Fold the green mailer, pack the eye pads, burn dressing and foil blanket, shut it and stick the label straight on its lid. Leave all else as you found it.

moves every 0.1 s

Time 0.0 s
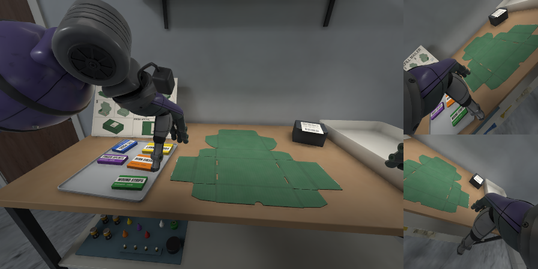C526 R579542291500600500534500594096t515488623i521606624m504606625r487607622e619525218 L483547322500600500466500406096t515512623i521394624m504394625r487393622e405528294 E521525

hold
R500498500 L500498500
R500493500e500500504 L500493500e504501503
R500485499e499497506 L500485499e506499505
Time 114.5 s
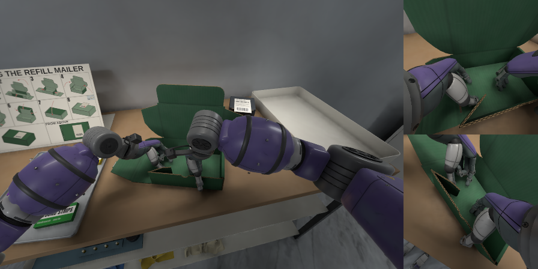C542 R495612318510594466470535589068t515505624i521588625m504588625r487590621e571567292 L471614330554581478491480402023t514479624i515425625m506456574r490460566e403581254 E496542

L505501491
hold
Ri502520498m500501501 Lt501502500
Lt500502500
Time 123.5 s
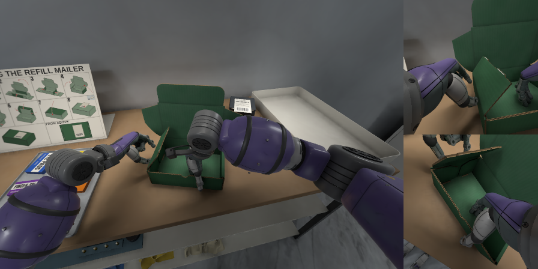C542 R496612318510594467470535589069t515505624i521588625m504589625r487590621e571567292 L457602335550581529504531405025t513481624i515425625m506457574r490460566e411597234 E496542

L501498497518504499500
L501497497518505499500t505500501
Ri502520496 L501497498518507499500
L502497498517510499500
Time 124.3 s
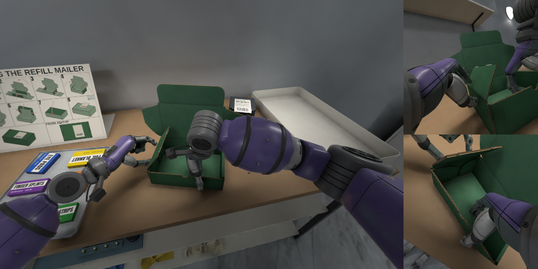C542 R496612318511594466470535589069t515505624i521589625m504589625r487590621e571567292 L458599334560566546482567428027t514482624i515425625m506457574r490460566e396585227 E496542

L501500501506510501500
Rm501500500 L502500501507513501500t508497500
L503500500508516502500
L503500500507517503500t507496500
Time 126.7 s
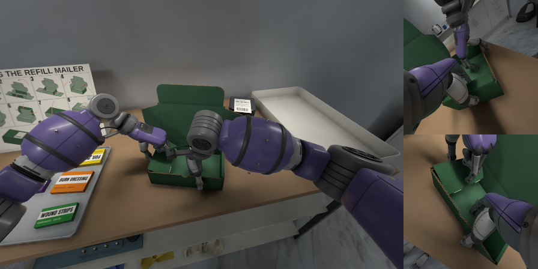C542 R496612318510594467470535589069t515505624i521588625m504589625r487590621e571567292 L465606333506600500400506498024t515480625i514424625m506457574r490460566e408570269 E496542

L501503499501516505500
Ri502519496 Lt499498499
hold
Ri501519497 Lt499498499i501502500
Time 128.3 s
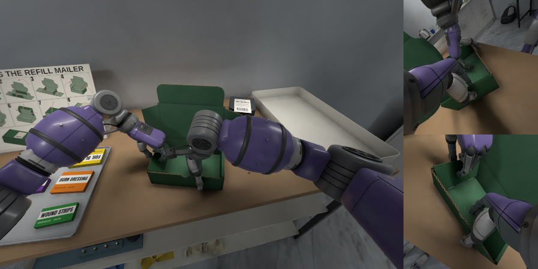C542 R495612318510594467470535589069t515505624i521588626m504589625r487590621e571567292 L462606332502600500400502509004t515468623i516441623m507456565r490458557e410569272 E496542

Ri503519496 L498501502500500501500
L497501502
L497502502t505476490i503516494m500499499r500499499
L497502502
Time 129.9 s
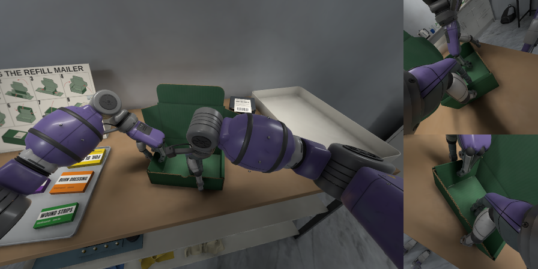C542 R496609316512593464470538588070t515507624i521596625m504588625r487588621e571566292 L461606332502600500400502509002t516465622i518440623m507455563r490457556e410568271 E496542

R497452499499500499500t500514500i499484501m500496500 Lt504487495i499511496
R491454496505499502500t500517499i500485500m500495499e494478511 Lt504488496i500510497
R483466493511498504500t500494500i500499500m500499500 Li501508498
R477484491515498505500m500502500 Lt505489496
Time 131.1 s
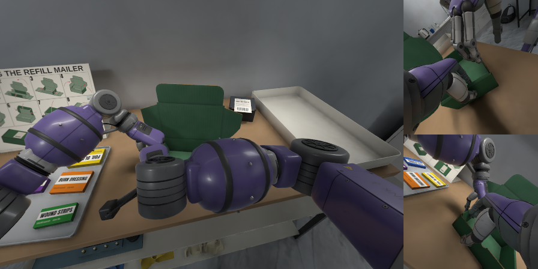C542 R467594309490597523463475589064t515507624i521586626m504587625r487588621e555566296 L461606332502600500400502509003t516466623i516439623m507455563r490457556e410568271 E496542

R469513502e473505498
R480510502
hold
hold
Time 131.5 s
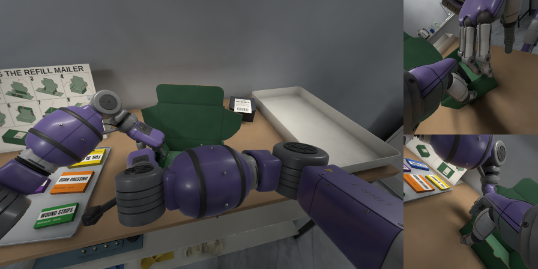C542 R460597309490597524463474589064t515507624i521586626m504587625r487588621e547567295 L461607332502600500400502509003t516465623i516439623m507455563r490457556e410568271 E496542

R501500501
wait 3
R500501501
hold
R500501501
hold
hold
R500504500
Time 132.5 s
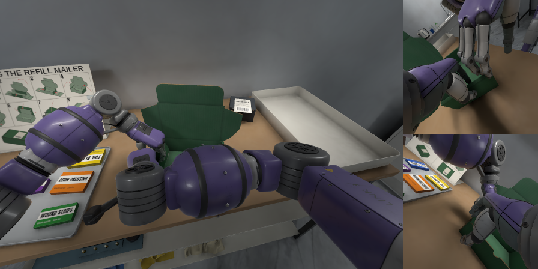C542 R460598310490597524463474589064t515507624i521586626m504587625r487588621e547567295 L461607332502600500400502509003t516465623i516439623m507455563r490457556e410568271 E496542

R501507500501499500500
R502510499
R502511498
R504511497 Li500506499
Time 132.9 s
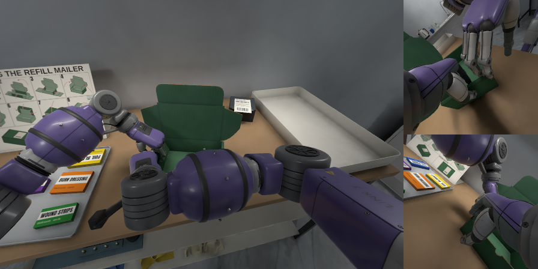C542 R461600309489596525462473588065t515507624i521586626m504588625r487588621e549569294 L461607332502600500400502509003t516465623i516439623m507455563r490457556e410568271 E496542

R507513497m500498501
R508515498 Lt505487496i501509498
R508516499497500499500m499493502
R505519499m498491502 Li501510497
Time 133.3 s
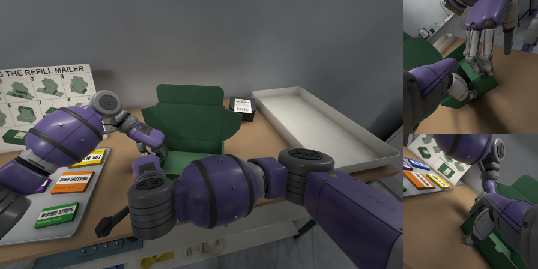C542 R463601308487595527462470587069t515507624i521586626m506595624r487588621e551570294 L461607333502600500400502509001t517464622i516440624m507455563r490457556e410569272 E496542

R502521499
Rm497488503 Lt504488496i501509497
Li501508498
Rm499486503 Lt504488496
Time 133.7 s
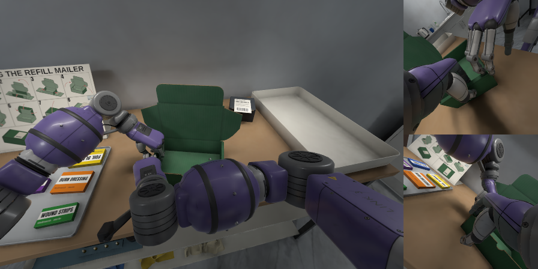C542 R462603308487595529462468587069t515507624i521586626m503595623r487588621e551572293 L460607333501600500400501509000t517463622i516443624m507455563r490457556e410569272 E496542

Rm500484503
Rm500483503 Li501508497
Rm500482503
Rm501480503
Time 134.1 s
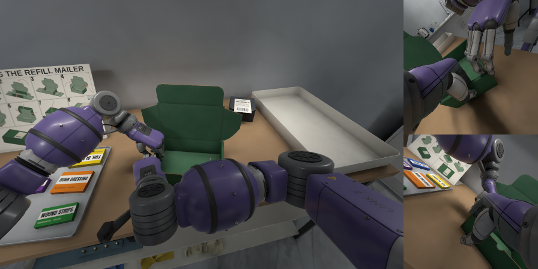C542 R462602308487595530462468587068t515507624i521586626m503593624r487588621e551571293 L460607333501600500400501509000t517462622i516442624m507455563r490457556e410569272 E496542

R501514501m501479502 Lt503493498i501505498
R500508503m501478501e499496502 Lt501498500i500501500
R499502505m501478500 Lt500501500i500499500
R499498505m501479499 Lt500501500i500498500
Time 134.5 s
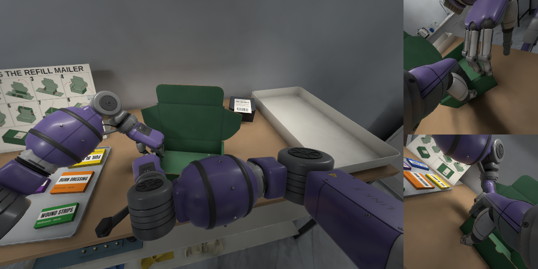C542 R462601309488595528462470587064t515507624i521586626m504586627r487588621e551570294 L461608332501600500400501509000t517464623i516442624m507455563r490457556e410569271 E496542

R502493502 Lt500502500i500498500
R507483500m501488498 Lt500502500i500497500
R515474503497498499500m500502500 Lt499507500i499493500m500500502r500501502
R526476510495493497500m500511500e531480507 Lt499508501i499492501m500503504r500502506
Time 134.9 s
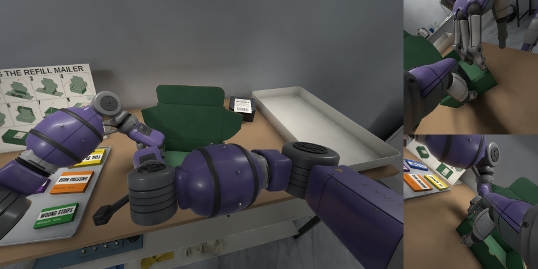C542 R465595310489597524461474588056t515507624i521586626m505570625r487588621e553566295 L461608332501600500400501509005t517467623i516438624m507455563r490457556e410569271 E496542

R535484518493489495500m500512500e546477504 L500495500t499508501i499493501m500501507r500502508
R537491522492486495500m500512500e550477499 L499478500t499506501m500500504r500502506
R537494524492484495500 L497463500500498500500i500498500m500499505r500501504e492483503
R536496524492484494500 L495462498500492502500m500500505r500500503
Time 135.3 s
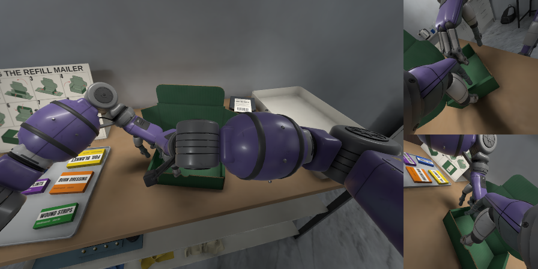C542 R480590318493599512443486581063t515507624i521586626m504585626r487588621e572557295 L460599332501600500400501508017t515475624i515431625m507457569r490460564e408565272 E496542

R536496523492484495500 L494471496499486503500i500499500
R539496519493483496500 L493481495499482503500
R544497513495483497500 L493488496499481503500
R549498506498482499500 L493493495499481503500
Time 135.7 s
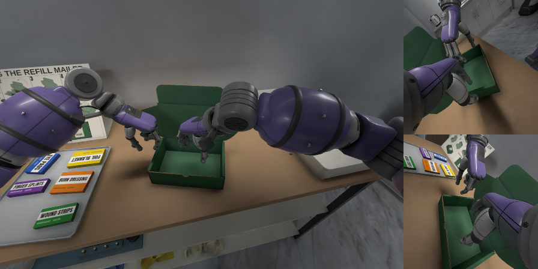C542 R496588325498600502425497566064t515507624i521586626m504586626r487588621e588550290 L458590330497600499401497485018t515476624i515430625m507457573r490459566e402562268 E496542

R553500500500482501500 L494494495499481503500
R554501495500482502500 L494495495500481504500
R554501493501481502500 L494495496500483503500
R553501494501481502500
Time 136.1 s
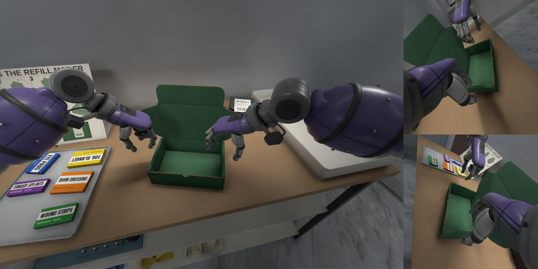C542 R518588324495600502410495544064t515507624i521586626m504586626r487588621e606547277 L455588328492600497409492459018t515476624i515430625m507457574r490459566e398561264 E496542

R555501494501481502500 L499500499499497500500
R555501494501482502500e523492469 L500501500
R548501494500484502500e517492476
R528501496500490501500
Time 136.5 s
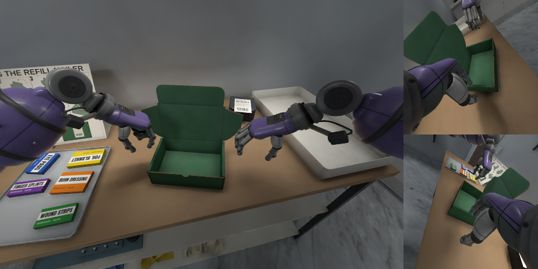C542 R540587322491600503403491520064t515507624i521586626m504586626r487588621e616544264 L455587328493600496410492457018t515476624i515430625m507457574r490459566e397561264 E496542

R509502498
hold
hold
hold
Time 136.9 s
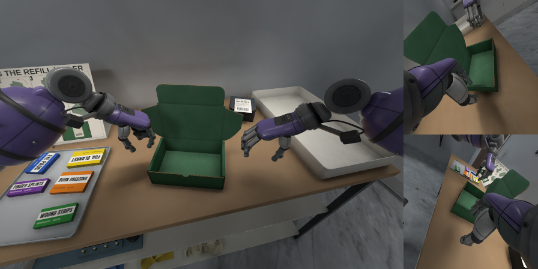C542 R542588322491600502402491517064t515507624i521586626m504586626r487588621e617544263 L455587328493600496410492457018t515476624i515430625m507457574r490459566e398561264 E496542

hold
L500500499
R500501499 L500499498
hold
hold
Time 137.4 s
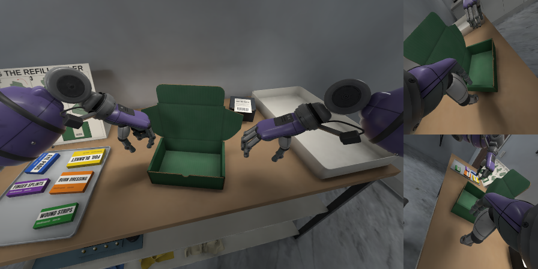C542 R542588321491600502402491517064t515507624i521586626m504586626r487588621e617544262 L455587327493600496410492457018t515476624i515430625m507457574r490459566e397561264 E496542

hold
hold
B500503499
B499507498
B499513497
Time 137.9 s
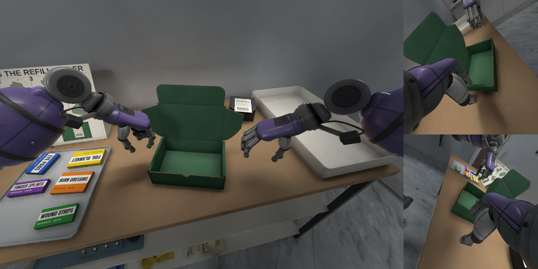C542 R542588321491600502402491517064t515507624i521586626m504586626r487588621e617544263 L454587327492600496410491457018t515476624i515430625m507457574r490459566e397560263 E496542

B499518496
B499522494
B499525493
B499529492
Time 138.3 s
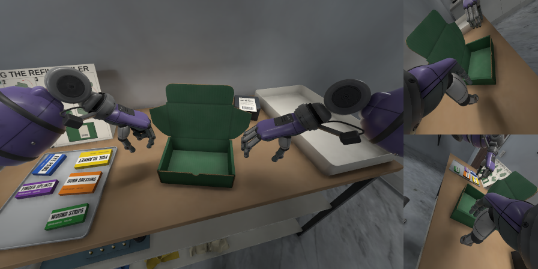C542 R542588321491600502402491517064t515507624i521586626m504586626r487588621e617544262 L455587327492600496410491457018t515476624i515430625m507457574r490459566e397560264 E496542

B498532491
B498535490
B498537490
B498538490
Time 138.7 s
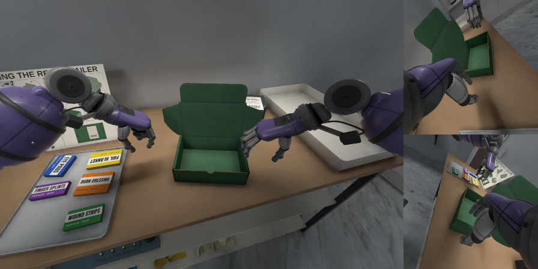C542 R542588321491600502402491517064t515507624i521586626m504586626r487588621e619544263 L455587327492600496410491457018t515476624i515430625m507457574r490459566e399561264 E496542

B498540490
B499540489
B499538490
B498536490
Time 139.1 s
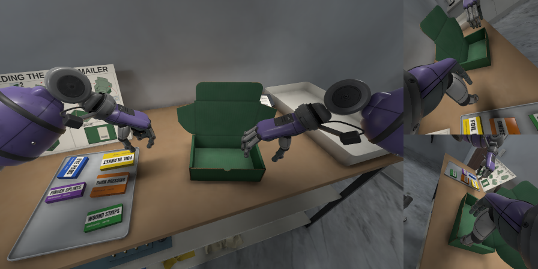C542 R542588321491600502402491517064t515507624i521586626m504586626r487588621e619544263 L455587327493600496410491457018t515476624i515430625m507457574r490459566e399560264 E496542

B498535490
B498532491
B499530492
B499526493
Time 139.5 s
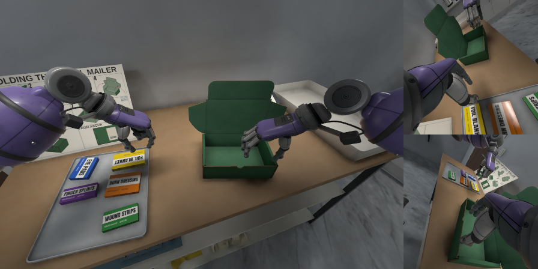C542 R542588321491600502402491517064t515507624i521586626m504586626r487588621e618544263 L455587327493600496410492457018t515476624i515430625m507457574r490459566e399561264 E496542

B499522494
L501500500 B499517496
B499512497
B500507498
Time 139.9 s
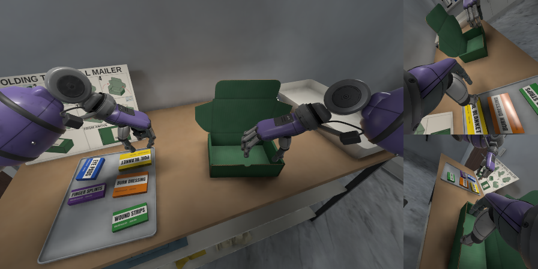C542 R542588321491600502402491517064t515507624i521586626m504586626r487588621e618544263 L455587327493600496410492457018t515476624i515430625m507457574r490459566e398561264 E496542

hold
L501500500500500501500
hold
hold
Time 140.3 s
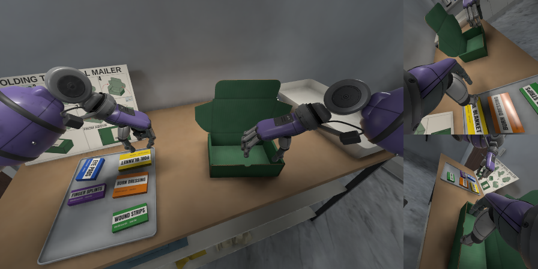C542 R542588321491600502402491517064t515507624i521586626m504586626r487588621e617544262 L455587327492600496410491457018t515476624i515430625m507457574r490459566e397560264 E496542

hold
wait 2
Lt500501501m499499501
Lt499506502i500493502m499500507r500501502
Lt499517502i500483502m499494525r500501518
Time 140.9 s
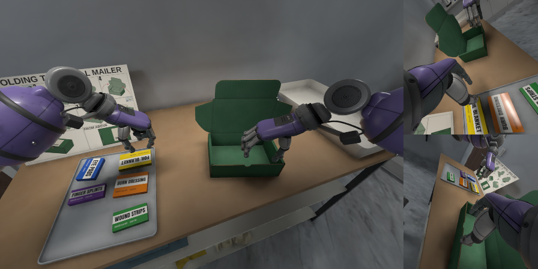C542 R542588321491600502402491517064t515507624i521586626m504586626r487588621e617544262 L455587327492600496410491457019t515477624i515430625m506457574r490460566e397560264 E496542

Lt500527500i501472500m498470545r498486543
Lt501527498i505475498m497448542r497454553
Lt501521497i506484498m498450526r497435536
Li505491498m502464507r500453514
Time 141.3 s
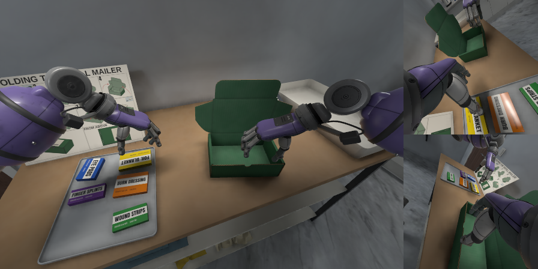C542 R542588321491600502402491517064t515507624i521586626m504586626r487588621e617544262 L455587327492600496410491457087t515507624i519399625m503412625r487421623e397560264 E496542

Lm501482501r501478500
Lr500490498
hold
Le497494500
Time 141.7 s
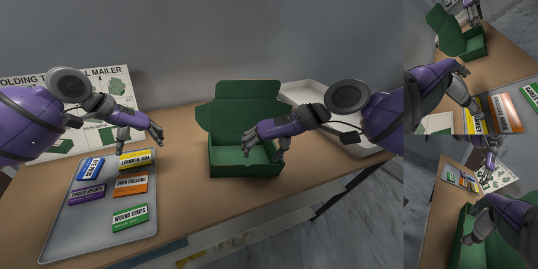C542 R542588321491600502402491517064t515507624i521586626m504586626r487588621e617544262 L455587327492600496410491457096t515512623i521394624m504394626r487395622e397560264 E496542

Le493485499
Le491480499
Le491479499
Le492479499
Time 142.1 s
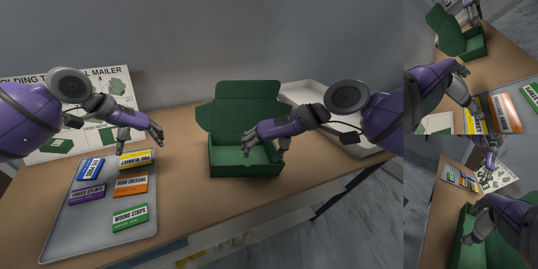C542 R542588321491600502402491517064t515507624i521586626m504586626r487588621e617544263 L455587327491600496410491457096t515512623i521394624m504394626r487394621e394554263 E496542

hold
Le497492500
hold
hold
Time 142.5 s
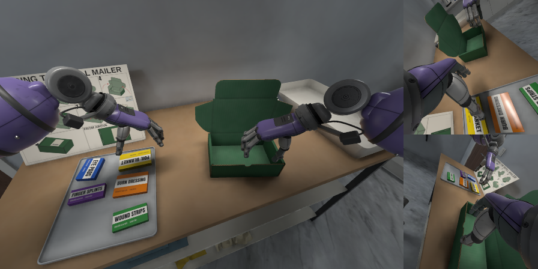C542 R542588321491600502402491517064t515507624i521586626m504586626r487588621e617544262 L455587327492600496410491457096t515512623i521394624m504394626r487394621e393549263 E496542

hold
hold
E508500
E530500
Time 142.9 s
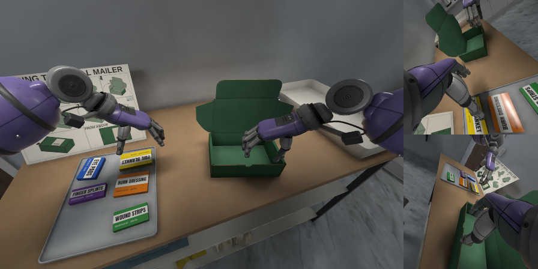C542 R543588321491600502402491518064t515507624i521586626m504586626r487588621e617544261 L456587328492600496410491458096t515512623i521394624m504394626r487394621e393549265 E497542

E556500
E571500
E564500
hold
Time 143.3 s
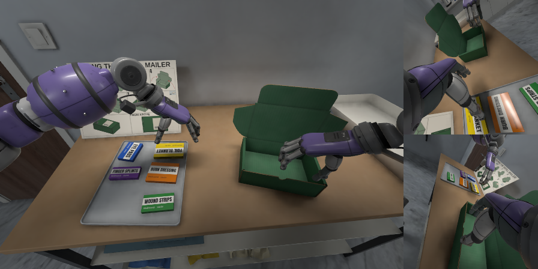C542 R566588307492600504410491543064t515507624i521586626m504586626r487588621e623544230 L484587336491600498402491483096t515512623i521394624m504394626r487394621e407549291 E512542

hold
hold
hold
hold
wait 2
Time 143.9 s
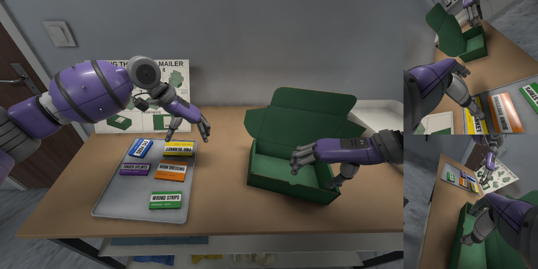C542 R570588304492600505412491546064t515507624i521586626m504586626r487588621e623544225 L488587337491600499401491487096t515512623i521394624m504394626r487394621e409549295 E514542

R522499497500503500500 L481505506500504499500t500496501i500505501m500505499r500506500
R543499495500505500500 L462510512500508498500t500490501i500510501m500510499r500511500
R555498493500506500500 L452513515500509498500t500492501i500512501m500511500r500512500
R554498493500506500500 L453513515500510498500t500494500i500505500m500506500r500505500
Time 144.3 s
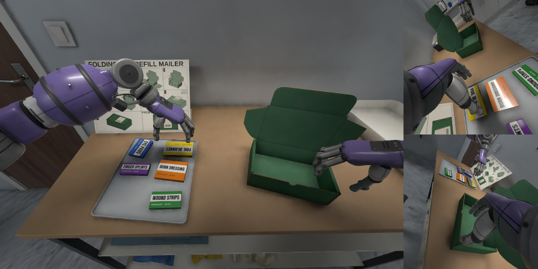C542 R587587302492600505415490552064t515507624i521586626m504586626r487588621e624542219 L473591341493600500400493497084t516503624i521406626m504404625r487405621e404550291 E514542

R555498494500507500500 L453514516500510498500t499495500i500504500m500505500r500504500
R553499494499506500500 L454513515500509499500t500495501m500501500
R554499494499506499500 L453513515500509499500t500486501i499508500m500504500
R553499494500506499500 L453512515500510498500t500497500i500501500m500501500e500498500
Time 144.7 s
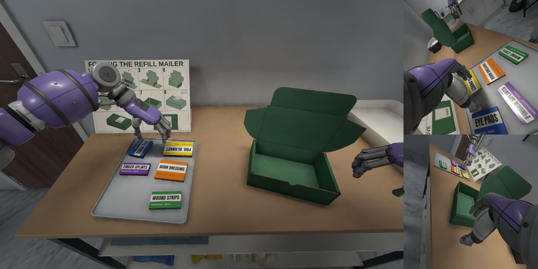C542 R606586300492600505420491559064t515507624i521586626m504586626r487588621e624540213 L456595347496600500401496509074t515497625i521409626m504407625r487407621e401551288 E514542

R553499494500507499500 L454512515500510498500t500491500i500504500m500503500e503496504
R550498494500506499500 L457511514500509499500t500506499i500497500m500500501e506498505
R532500496499504500500 L473509508500506500500m500500501
L489503504m500499500
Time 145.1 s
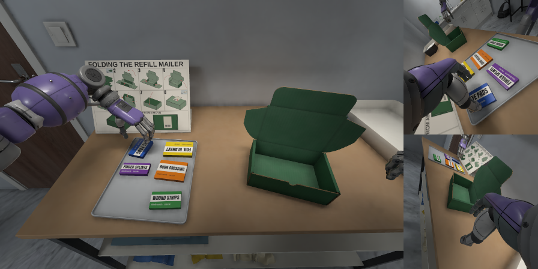C542 R626586298493600506425491565064t515507624i521586626m504586626r487588621e624540213 L440600352499600500402499522073t515497624i521409626m504408626r487408621e403551289 E514542

L499500501
hold
hold
hold
R500500501
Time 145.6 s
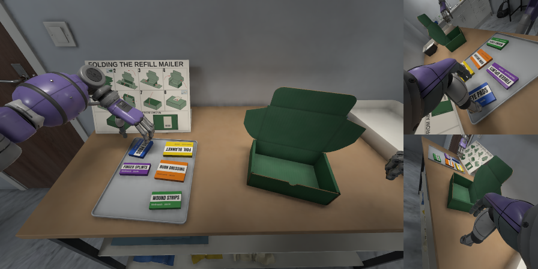C542 R626586298493600506425491565064t515507624i521586626m504586626r487588621e624540214 L440600352498600501402498522075t515498624i521409626m504408625r487408621e403551290 E514542

R500499501
hold
hold
hold
